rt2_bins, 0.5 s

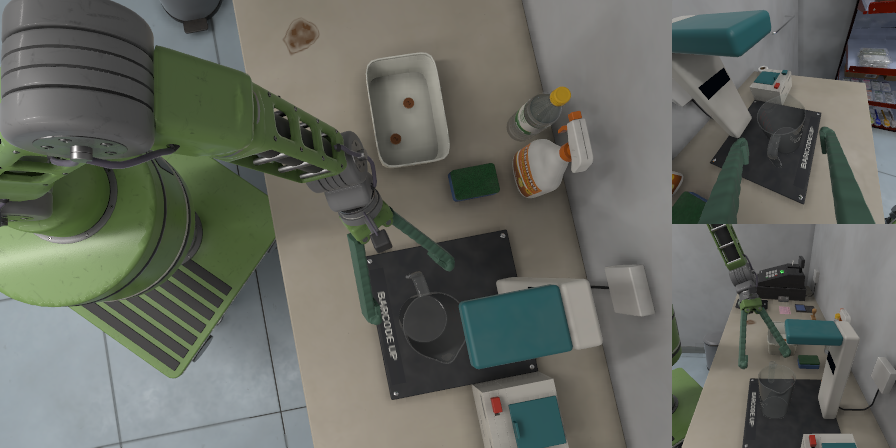R 268 -583 165, -24 -67 -71, -94 34 0, 140. Camera 217 -460 1123, 8 5 -100, 56 -83 0

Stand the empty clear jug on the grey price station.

0 136 151 152 128 128 128 0
